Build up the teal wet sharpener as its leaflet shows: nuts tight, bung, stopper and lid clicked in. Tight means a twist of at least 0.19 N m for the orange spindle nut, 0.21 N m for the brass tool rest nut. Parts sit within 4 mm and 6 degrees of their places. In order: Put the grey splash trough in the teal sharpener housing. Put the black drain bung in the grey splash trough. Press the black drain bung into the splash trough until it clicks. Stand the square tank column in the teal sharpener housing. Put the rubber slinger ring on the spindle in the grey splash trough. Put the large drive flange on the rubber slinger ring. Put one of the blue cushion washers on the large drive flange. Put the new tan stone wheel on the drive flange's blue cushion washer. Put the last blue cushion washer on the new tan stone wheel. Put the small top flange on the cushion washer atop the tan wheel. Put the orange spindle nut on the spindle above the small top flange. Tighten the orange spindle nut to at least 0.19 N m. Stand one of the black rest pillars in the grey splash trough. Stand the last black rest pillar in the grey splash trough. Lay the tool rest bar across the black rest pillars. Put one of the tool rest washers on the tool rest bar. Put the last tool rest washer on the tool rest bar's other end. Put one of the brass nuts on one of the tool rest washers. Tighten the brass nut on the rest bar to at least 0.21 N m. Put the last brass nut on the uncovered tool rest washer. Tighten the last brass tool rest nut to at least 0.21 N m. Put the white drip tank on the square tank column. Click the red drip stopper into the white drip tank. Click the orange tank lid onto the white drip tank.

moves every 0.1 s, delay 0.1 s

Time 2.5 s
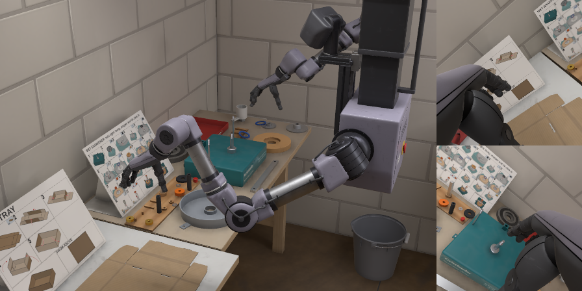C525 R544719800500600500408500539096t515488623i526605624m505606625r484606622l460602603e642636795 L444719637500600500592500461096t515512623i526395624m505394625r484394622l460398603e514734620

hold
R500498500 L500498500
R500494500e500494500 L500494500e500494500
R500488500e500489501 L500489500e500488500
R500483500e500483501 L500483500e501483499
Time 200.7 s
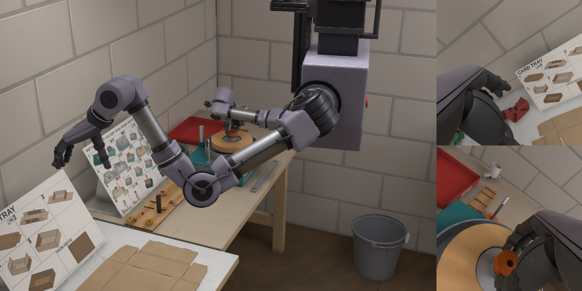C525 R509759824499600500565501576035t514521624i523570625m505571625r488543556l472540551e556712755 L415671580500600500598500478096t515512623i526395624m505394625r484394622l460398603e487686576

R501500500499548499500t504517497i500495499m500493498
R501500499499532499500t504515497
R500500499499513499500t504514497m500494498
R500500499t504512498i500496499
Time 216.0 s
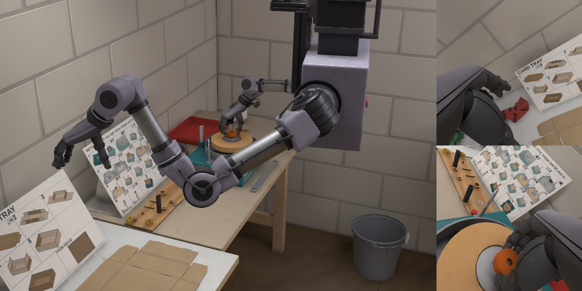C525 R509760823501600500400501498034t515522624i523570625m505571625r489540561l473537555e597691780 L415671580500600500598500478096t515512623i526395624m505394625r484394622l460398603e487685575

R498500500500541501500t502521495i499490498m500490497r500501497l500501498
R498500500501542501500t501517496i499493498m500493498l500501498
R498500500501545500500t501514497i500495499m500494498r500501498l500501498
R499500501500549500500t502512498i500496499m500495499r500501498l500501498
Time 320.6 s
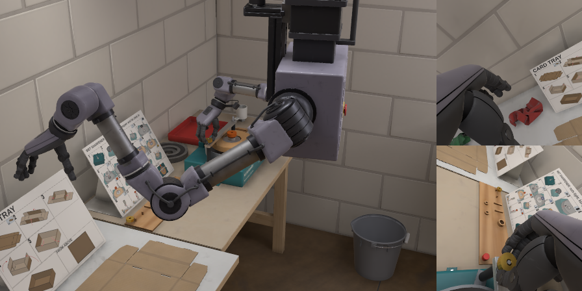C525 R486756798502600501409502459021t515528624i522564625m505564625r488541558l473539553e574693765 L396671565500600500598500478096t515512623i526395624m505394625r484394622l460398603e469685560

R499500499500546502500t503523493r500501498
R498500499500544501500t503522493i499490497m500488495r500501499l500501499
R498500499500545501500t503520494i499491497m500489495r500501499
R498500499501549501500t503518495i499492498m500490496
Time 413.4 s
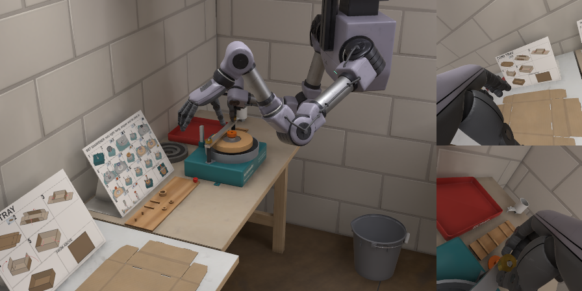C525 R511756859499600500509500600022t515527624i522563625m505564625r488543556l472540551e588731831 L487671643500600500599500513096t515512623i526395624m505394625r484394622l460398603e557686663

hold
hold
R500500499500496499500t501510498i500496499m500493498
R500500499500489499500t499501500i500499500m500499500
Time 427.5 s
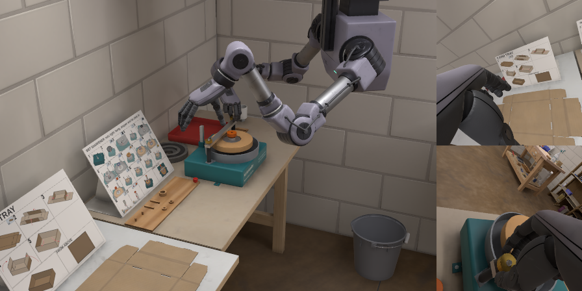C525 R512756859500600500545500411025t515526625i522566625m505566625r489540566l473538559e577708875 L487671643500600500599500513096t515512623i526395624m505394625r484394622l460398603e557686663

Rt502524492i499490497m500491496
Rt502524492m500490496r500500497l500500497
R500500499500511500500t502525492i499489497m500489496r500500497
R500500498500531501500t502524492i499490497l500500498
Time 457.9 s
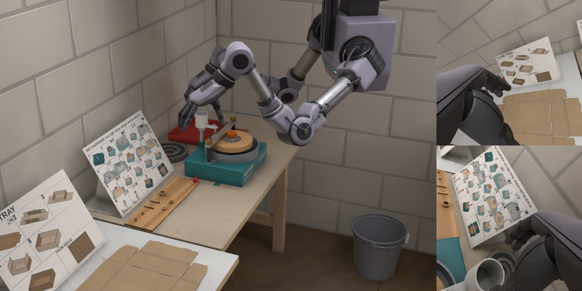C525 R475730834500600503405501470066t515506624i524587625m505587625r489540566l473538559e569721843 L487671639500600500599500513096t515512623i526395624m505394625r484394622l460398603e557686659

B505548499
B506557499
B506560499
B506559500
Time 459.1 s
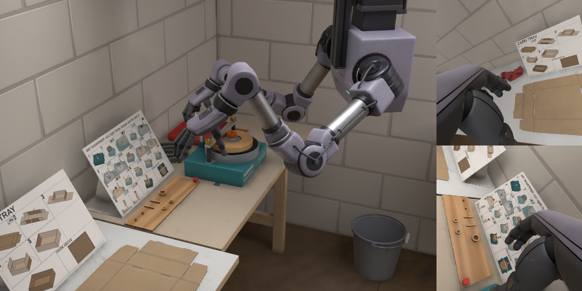C525 R477730788500600503404501470066t515506624i524587625m505587625r489540566l473538559e570721797 L488671593500600500599500513096t515512623i526395624m505394625r484394622l460398603e558686614

hold
hold
R499512499501503500500t500502500i500498500m500498500
R497525498502507500500t500506500i499494500m500494500
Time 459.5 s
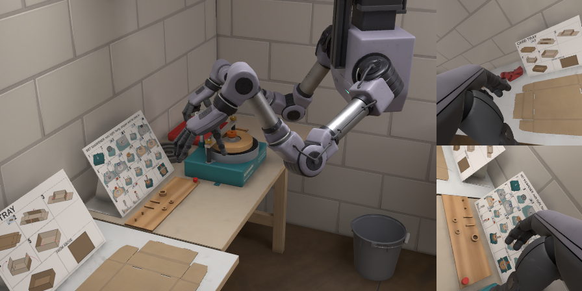C525 R477730788499600503404500471066t515506624i524587625m505587625r489540566l473538559e570721796 L488671593500600500599500513096t515512623i526395624m505394625r484394622l460398603e558686614

R495539497503511499500t500509500i499491500m500491500
R494547498505513500500t500511500i499490500m500489500
R493553497506515500500t500511500i499489500m500489500
R494554497506515500500t500510500i500495500m500495500
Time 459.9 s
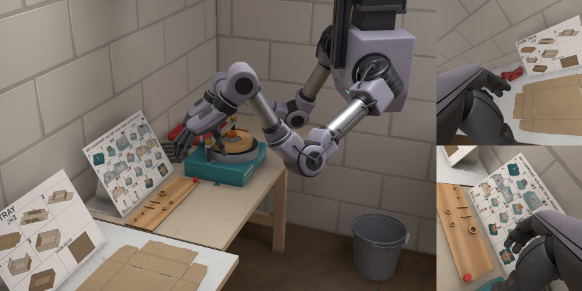C525 R475747787501600508401502487046t515516625i523577625m505577625r489540566l473538559e574726783 L488671593500600500599500513096t515512623i526395624m505394625r484394622l460398603e558686614

R494554499506514501500t500503500i500495500m500495500
R495554500506513501500t500503500i500497500
R495551499506513501500t500502499m500497499
R495545499505511502500t500511498i500494499m500494498r500500498l500500499
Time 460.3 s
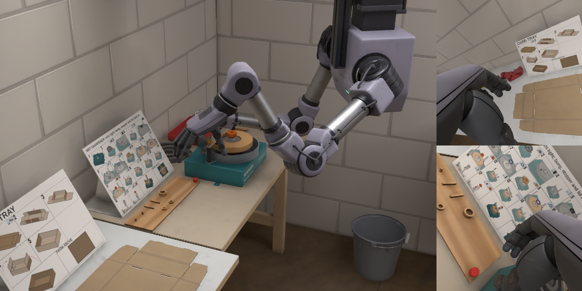C525 R472770787504599516400503508034t515522625i523571625m505570625r489540566l473538559e575727773 L488671593500600500599500513096t515512623i526395624m505394625r484394622l460398603e558686614

R496534500504508502500t500501500i500499500m500499500r500500501l500500501
R498523501503506501500t500504500i500497500m500498500r500500499l500499500
R498511500t500496501i500503500m500503501r500500501l500500501
Ri500502500
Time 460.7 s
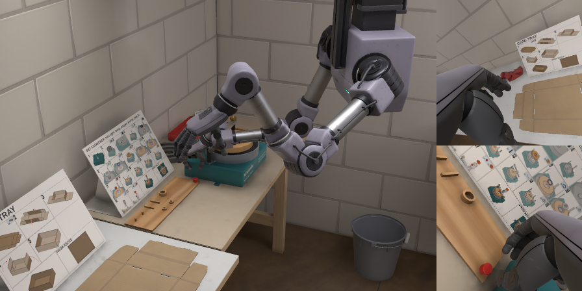C525 R471783787505598520402501519026t515527624i522568625m505568625r489540565l473537559e573726770 L488671593500600500599500513096t515512623i526395624m505394625r484394622l460398603e558686614

hold
hold
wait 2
R501500501
hold
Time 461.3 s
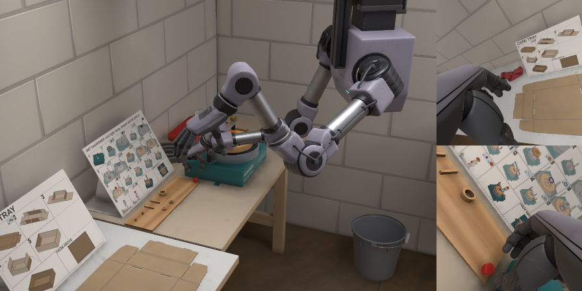C525 R471783787504598520402500519030t515524624i523570625m505570625r489540566l473538560e573727770 L488671593500600500599500513096t515512623i526395624m505394625r484394622l460398603e558686614

R500501501
hold
hold
hold
R500507500
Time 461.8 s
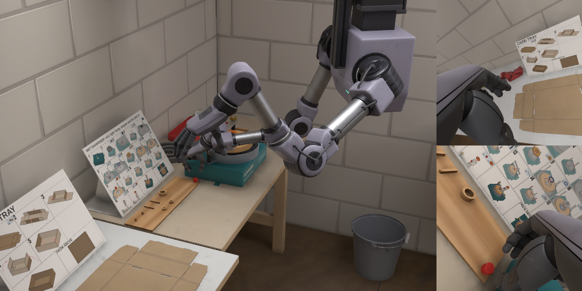C525 R471784787504598520402500519030t515524624i523570625m505570625r489540566l473538560e573726770 L488671593500600500599500513096t515512623i526395624m505394625r484394622l460398603e558686614

R500515501
R501519500
R500519500
R500518500
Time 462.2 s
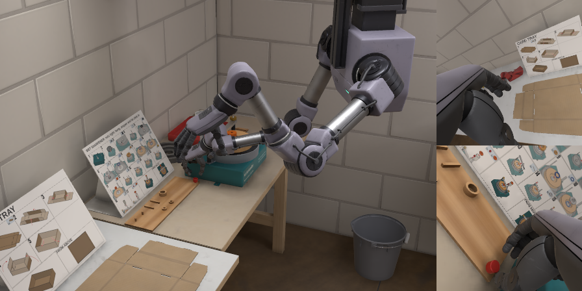C525 R471790787505598520402501519030t515524624i523570625m505570625r489540566l473538560e572726770 L488671593500600500599500513096t515512623i526395624m505394625r484394622l460398603e558686614

R500514500
R500511500
R500507500
R500504500
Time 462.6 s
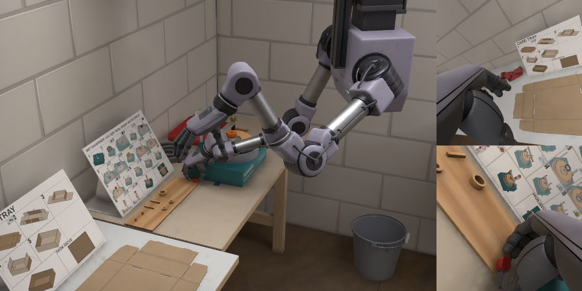C525 R471796787504598520402500519030t515524624i523570625m505570625r489540566l473538560e570725770 L488671593500600500599500513096t515512623i526395624m505394625r484394622l460398603e558686614

hold
hold
hold
Rt500504500i500497500m500497500
Rt500505500i500496500m500495500
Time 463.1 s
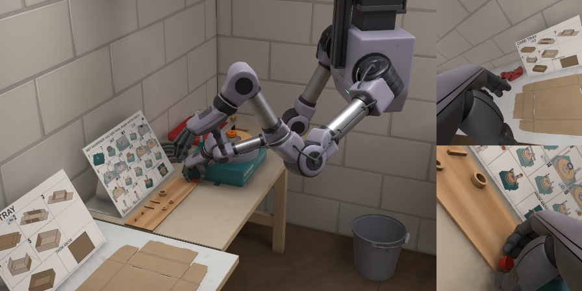C525 R471796787504598520402500519030t515525624i522569625m505569625r489540566l473538560e570725770 L488671593500600500599500513096t515512623i526395624m505394625r484394622l460398603e558686614

R499500499t500505500i500495500
Rt500504500i500495500m500495500
Rt500504500i500495500m500495500
Rt500504500i500495500m500495500
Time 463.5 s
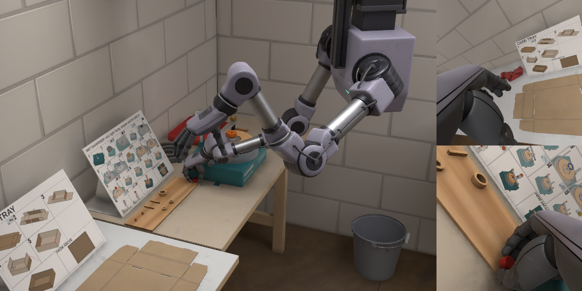C525 R471796787504598520402500519016t515531624i522563625m505562625r489540566l473538560e570725770 L488671593500600500599500513096t515512623i526395624m505394625r484394622l460398603e558686614

Rt500504500i500495500m500495500
Rt499500500i500499500m500499500
Rt500506498i500498499m500498499l500500499
Rt501512496i500496498m500496498r500500497l500500497
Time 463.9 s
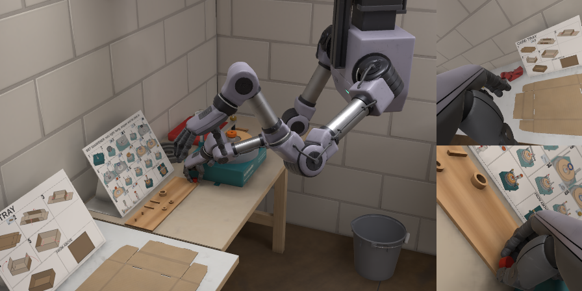C525 R471796787504598520402500519015t515531625i522561626m505561626r489540566l473538560e570725770 L488671593500600500599500513096t515512623i526395624m505394625r484394622l460398603e558686614

Rt502516495i499494498m500494497
Rt502514496i499493498r500500497
Ri499492498m500493497r500500497l500500498
Rl500500498
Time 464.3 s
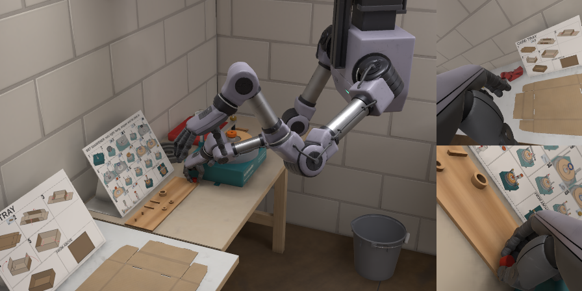C525 R471796787504598520402500519013t515533624i522561625m505561625r489540562l473538557e570725770 L488671593500600500599500513096t515512623i526395624m505394625r484394622l460398603e558686614

Rt501513496r500500497l500500498
Rr500501497l500500498
hold
Rr500501497l500501498
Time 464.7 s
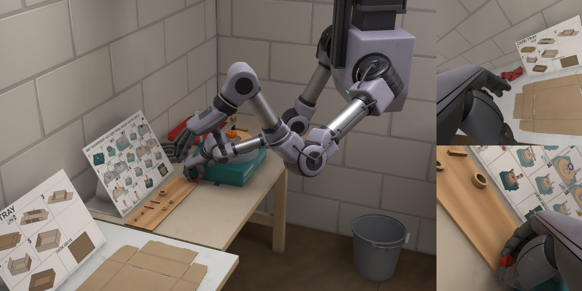C525 R471796787504598520402500519013t515533624i522561625m505560625r488541559l473538554e570725770 L488671593500600500599500513096t515512623i526395624m505394625r484394622l460398603e558686614

hold
hold
R500496500r500501499l500501498
R500489500
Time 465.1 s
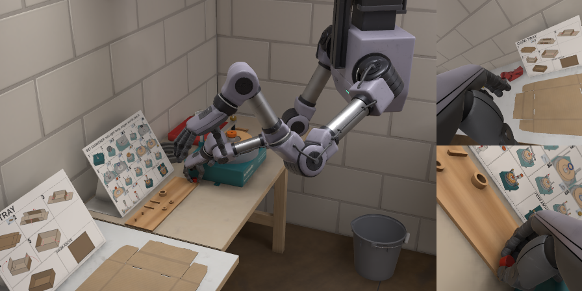C525 R471795787504598520402500519013t515533624i522561625m505560625r488541556l473539552e570725770 L488671593500600500599500513096t515512623i526395624m505394625r484394622l460398603e558686614

R500482500501499499500
R499476500503496498500
R497467501503494498500
R496457504500492499500
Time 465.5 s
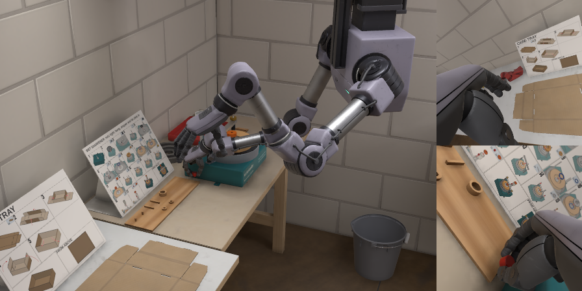C525 R470785787505597523401501514013t515533624i522561625m505560625r488542556l472539551e572726770 L488671593500600500599500513096t515512623i526395624m505394625r484394622l460398603e558686614

R496451508497491499500
R496450510497491499500
R498448513498490500500
R502450518498489500500
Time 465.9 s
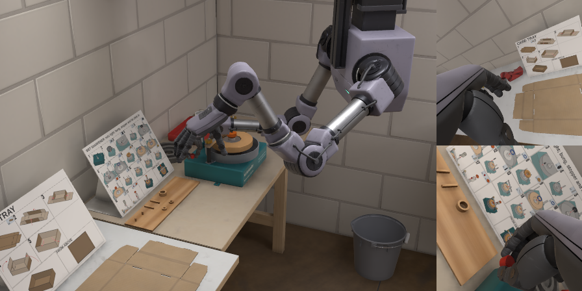C525 R469764791502598521400502501013t515533624i522561625m505560625r488542556l472539551e572726777 L488671593500600500599500513096t515512623i526395624m505394625r484394622l460398603e558685613

R508455525499488500500
R513461532499487501500
R518467537499486501500
R522472541499485501500
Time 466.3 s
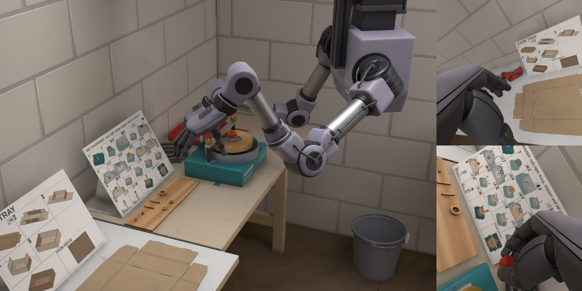C525 R473747803496598520402500482013t515533624i522561625m505560625r488542556l472539551e576723798 L488671593500600500599500513096t515512623i526395624m505394625r484394622l460398603e558685613

R525476543499484500500
R526481543500484500500
R527486543500483499500
R527493540500483498500
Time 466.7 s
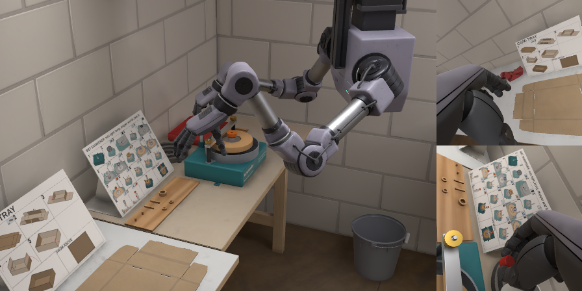C525 R484739821492598519409500459013t515533624i522561625m505560625r488542556l472539551e589705833 L488671593500600500599500513096t515512623i526395624m505394625r484394622l460398603e558685613

R523500533500484499500
R516509523499486501500
R508515512499490501500
R503517506
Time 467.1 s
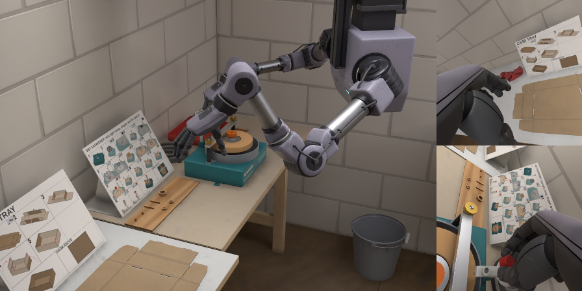C525 R491742831488598517419501441013t515533624i522561625m505560625r488542556l472539551e595683849 L488671593500600500599500513096t515512623i526395624m505394625r484394622l460398603e558685613

R501512501499499500500
R500506501
hold
hold
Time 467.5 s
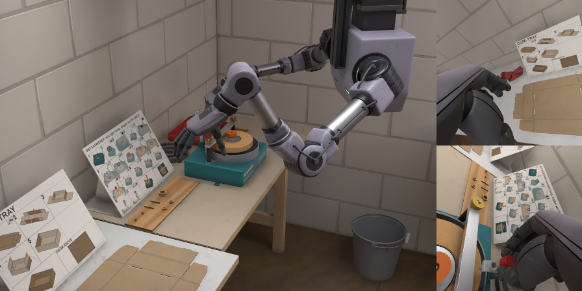C525 R491745831488598516420500440013t515533624i522561625m505560625r488542556l472539551e595686847 L488671593500600500599500513096t515512623i526395624m505394625r484394622l460398603e558686614

hold
R500501500499500500500
R500501500498500500500
R501502499497500500500
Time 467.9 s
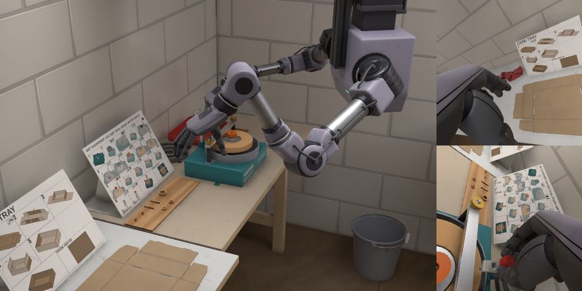C525 R491745831488598515420499440013t515533624i522561625m505560625r488542556l472539551e595686847 L488671593500600500599500513096t515512623i526395624m505394625r484394622l460398603e558686614

R501503500497500500500
R500506500
R500507500
R500508499
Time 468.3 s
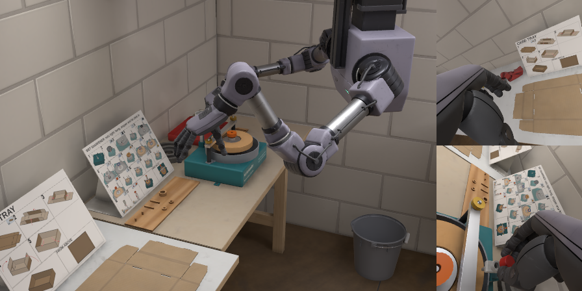C525 R491747831488599512420498440013t515533624i522561625m505560625r488542556l472539551e595688846 L488671593500600500599500513096t515512623i526395624m505394625r484394622l460398603e558686614

R500509500
R500508500
R500507500
hold
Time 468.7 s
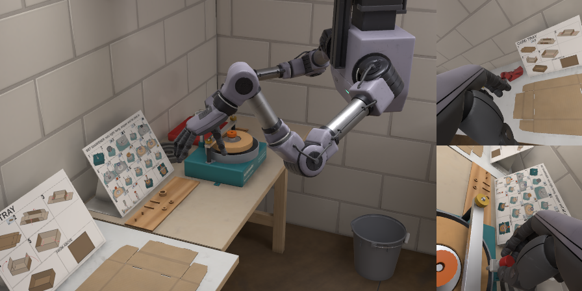C525 R491751831488599512420498440013t515533624i522561625m505560625r488542556l472539551e595691844 L488671593500600500599500513096t515512623i526395624m505394625r484394622l460398603e558686614

hold
hold
hold
R502502500501500503500t503521492i499488495m500489495
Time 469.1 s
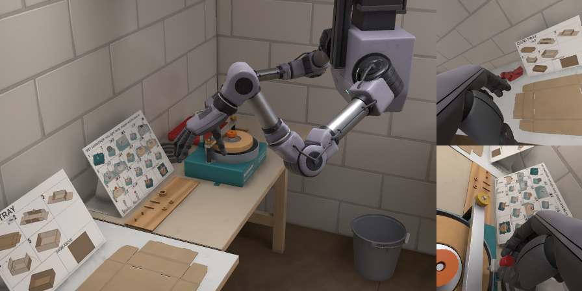C525 R491751831488598512420498440013t515533624i522561625m505560625r488542556l472539551e595692844 L488671593500600500599500513096t515512623i526395624m505394625r484394622l460398603e558686614

R504504499502500505500t504532485i499482492m500484492
R505506498503500506500t504533484i499481492r500501500l500501500
R503506498502500505500t504533484m500483491
R502505499501500503500
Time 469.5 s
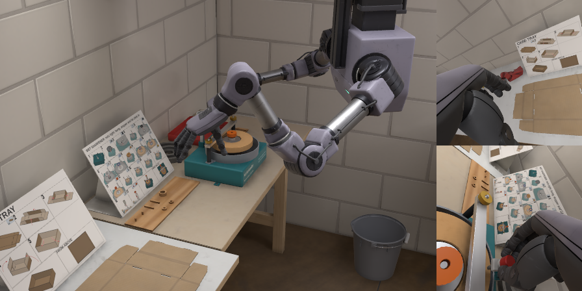C525 R492752830480597516420493440011t515534624i522560625m505560625r488543556l472540551e599691845 L488671593500600500599500513096t515512623i526395624m505394625r484394622l460398603e558685614

R501505500
R500506500
hold
hold
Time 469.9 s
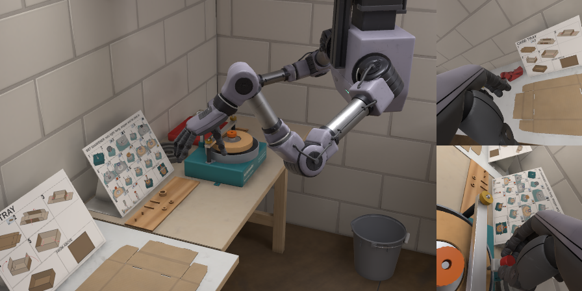C525 R492752830479596516421493440011t515534624i522560625m505559624r488543556l472540551e600691845 L488671593500600500599500513096t515512623i526395624m505394625r484394622l460398603e558686614

R500507501
R500509501
R500510501
R500511501
hold
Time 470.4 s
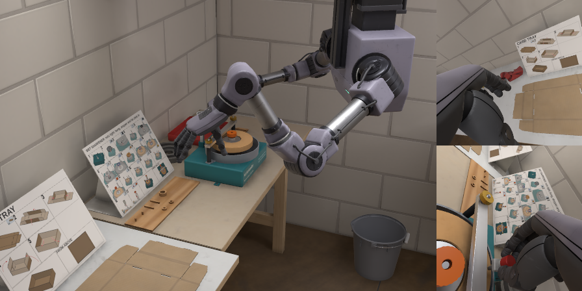C525 R492753830479596516421492440011t515534624i522560625m505559624r488543556l472540551e600692844 L488671593500600500599500513096t515512623i526395624m505394625r484394622l460398603e558686614

hold
R501506502t504532485i499484494m500486493
R501502501t503529488i499486495m500487494
R501499501t503526490i499488496m500488495
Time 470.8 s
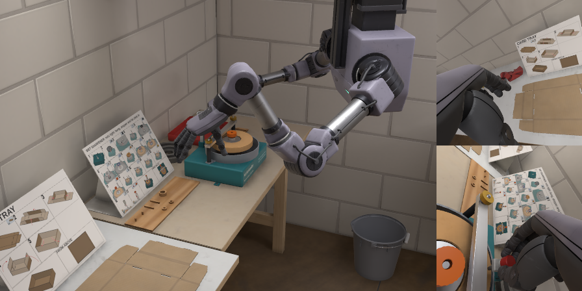C525 R492753830479596516421493440011t515534623i522560625m505559624r488543556l472540551e600691845 L488671593500600500599500513096t515512623i526395624m505394625r484394622l460398603e558686613

R501498500t503524491m500489495
R501496500t502520494i499490497m500490496
R500495500t502518494
hold
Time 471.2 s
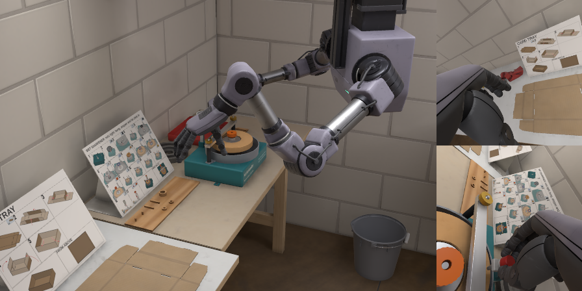C525 R492751830480597516420493440012t515534624i522561625m505560625r488543556l472540551e600689846 L488671593500600500599500513096t515512623i526395624m505394625r484394622l460398603e558685614

hold
hold
R500502500t501510497i500495498m500494497
R500505500t500500501i500499500m500499500
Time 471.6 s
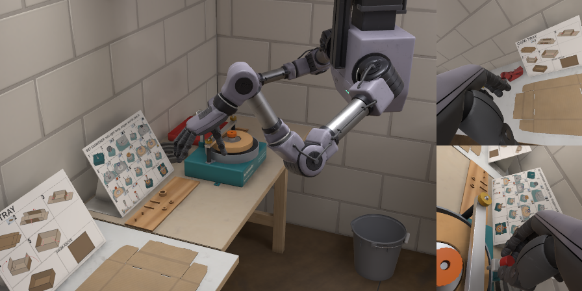C525 R492752830480597516420493440013t515533624i522561625m505561625r488543556l472540551e600689846 L488671593500600500599500513096t515512623i526395624m505394625r484394622l460398603e558685614

Rt500499500i500501500m500501500
R500500500
R501492500t500500499i500501500m500502500
R502485499i500501500
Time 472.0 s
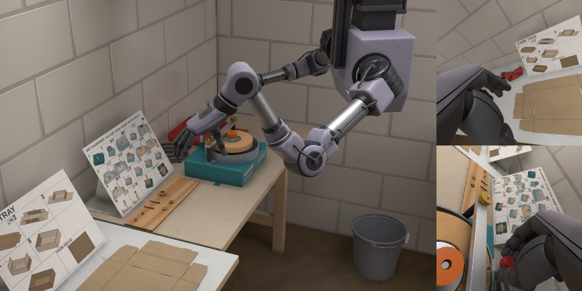C525 R492751830480597516420493440016t515532624i522562626m505563626r488543556l472540551e600689846 L488671593500600500599500513096t515512623i526395624m505394625r484394622l460398603e558686614

R502478497500500497500t500495500i500505500m500505500
R502474496500501493500t500494500i501506500m500506499r500498504l500499504
R497469502500505490500m500505499r500497506l501497505
R492468513499509489500r500497507l501498506
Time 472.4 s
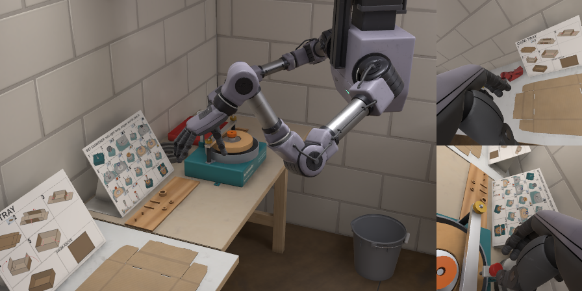C525 R493738830491598517417502444028t515526624i522568626m505569625r489540561l473538555e596676852 L488671593500600500599500513096t515512623i526395624m505394625r484394622l460398603e558685614

R490476530497512490500r500499506l500499504
R491489545496514492500r500500504l500500503
R497504552496514494500l500500502
R504518549496513497500r500500501
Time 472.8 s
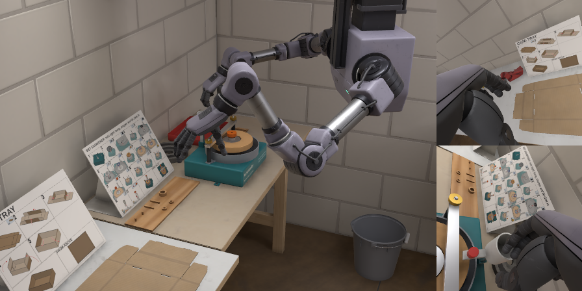C525 R490735846503599512409508459028t515525624i522568626m505569625r489540565l473538559e590674852 L488671593500600500599500513096t515512623i526395624m505394625r484394622l460398603e558686614

R512529543496512500500
R518536539496511501500
R522539534497510502500
R525540528498510502500
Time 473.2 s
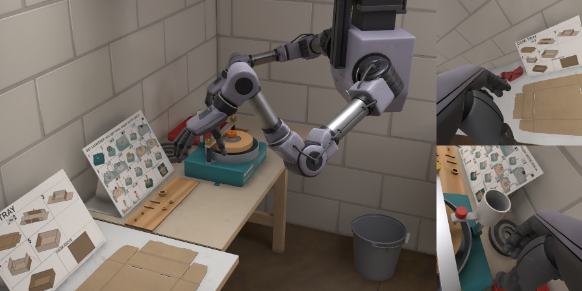C525 R497749863504600505404505474028t515525624i522568626m505569625r489540566l473538559e593675852 L488671593500600500599500513096t515512623i526395624m505394625r484394622l460398603e558685614

R528541524498509502500
R530543521498509502500
R531543518498509502500
R531542515499508502500
